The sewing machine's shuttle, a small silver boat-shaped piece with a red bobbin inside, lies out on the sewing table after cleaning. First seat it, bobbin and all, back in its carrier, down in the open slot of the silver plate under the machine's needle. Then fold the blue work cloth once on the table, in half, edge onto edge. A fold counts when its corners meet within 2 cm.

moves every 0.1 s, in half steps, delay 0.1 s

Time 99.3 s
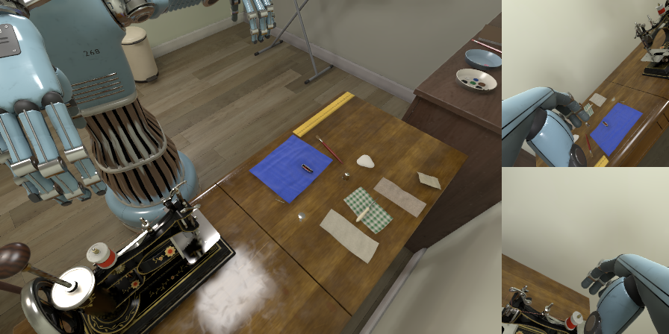C553 R445564308500600500547500412108t516523626i525655627m507655627r489656622l472656603e351526330 L496578428500600500453500588108t516477626i525345627m507345627r489344622l472344603e462583513

hold
Li499500500m500502500
Li497500500m499522502r500512503l500503502
Li494500500m498556492r499548501l502530515
Li493500500m500572471r500579477l507571508
Lm502559455r501574450l509587472
Li497500500r502542453l504559448
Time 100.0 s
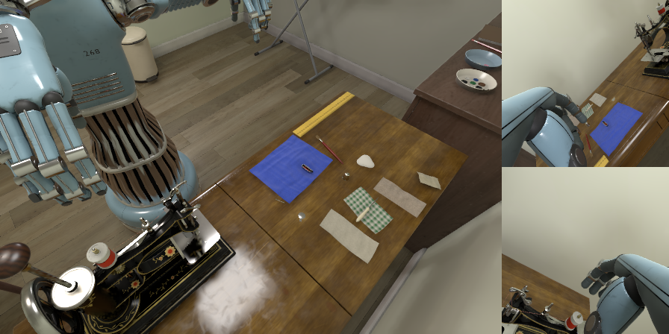C553 R445564308500600500547500412108t516523626i525655627m507655627r489656622l472656603e351526330 L496578428500600500453500588082t516477626i518345627m505413609r488412612l477399618e462583513

Lr501512477l502522458
Lm500503494r501501496l501503482
Lr501501497l502500497
Lt500499500i500504500r501501495l501500494
L507508486499506496500t500490500i500512500
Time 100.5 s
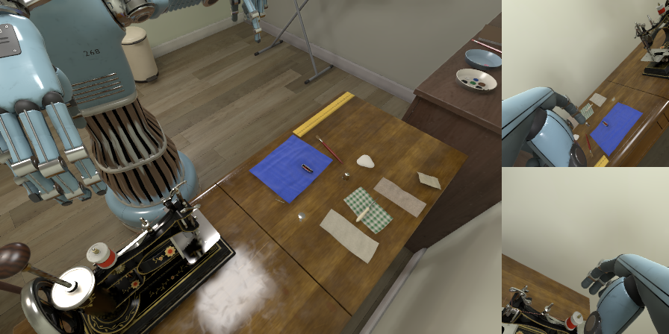C553 R445564308500600500547500412108t516523626i525655627m507655627r489656622l472656603e351526331 L496578428500600500453500588072t516477626i516345627m507431582r491436575l480440567e462583513

L517520468498516492500t500489500i500512500
R500500500 L525530456497522488500t500490500i500512500
L530534448497524484500t500488501i500512500
L531536446497526484500t500491501i500512500
L530536448497526484500i500512500
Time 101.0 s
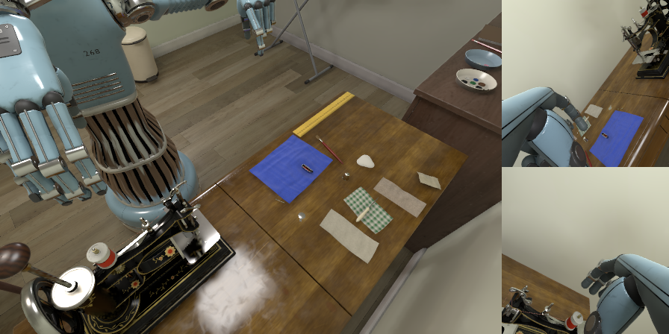C553 R445564308500600500547500412108t516523626i525655627m507655627r489656622l472656603e351526330 L503585418509600498469505595048t516463630i516365627m507431581r491437572l479439563e466586510

L530536450497526484500t500494498i500512500
L528536451496528482500t500493500i500512500
L528536451496528482500t500488500i500512500
L527536453497526484500t500488500i500512500
L527536455497526484500t500488499i500512500
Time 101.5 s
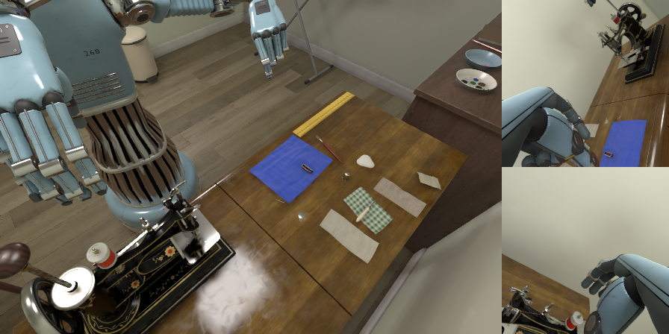C553 R445564308500600500547500412108t516523626i525655627m507655627r489656622l472656603e351526331 L512595404522597491496510599026t517450628i516384627m507431581r491437572l479439563e472590503

L525536458497526484500t499488499i500505500
L525536458497526484500t499488499i500505500
L524536460497526484500t499489501
L525538458497526484500t499491500i500501500
L527542457497526484500t499498500i500505500m500501498r499500498l501500498
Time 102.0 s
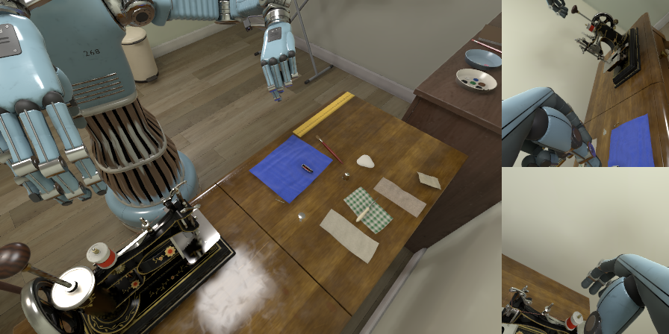C553 R445564308500600500547500412108t516523626i525655627m507655627r489656622l472656603e351526331 L519606392532593482522511597003t517432628i516393627m507431582r491437572l479439563e479594494

L529548453497526484500t498500500i500502500m501500500r499500500l501500500
L530552450497526484500t499497499i500501500
L530554452497526484500t498496500i500502500m500500498r500500499l501500499
L529554455497526484500t498498498i500501500m500499500r500499500l501500500
L525554458497526484500t498500500i500503500m500500498r500500499l501500499
